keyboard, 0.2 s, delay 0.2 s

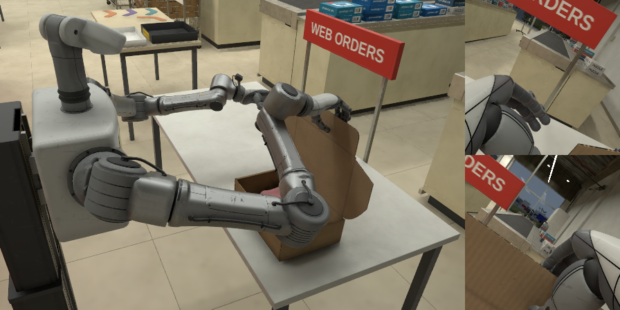R 319 533 1066, 48 85 23, 77 -53 36, 29, tips 15 28 134, 25 74 135, 6 74 136, -11 74 131. L 188 632 1346, 68 47 -57, -64 0 -76, 41, tips 14 -22 134, 25 -79 136, 7 -80 135, -11 -80 131. Base. Camera 1696, 2 52 85, 100 -3 0

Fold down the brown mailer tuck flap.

R> x9 thumb 1 1 0 index 0 -1 0 ring 0 -1 0
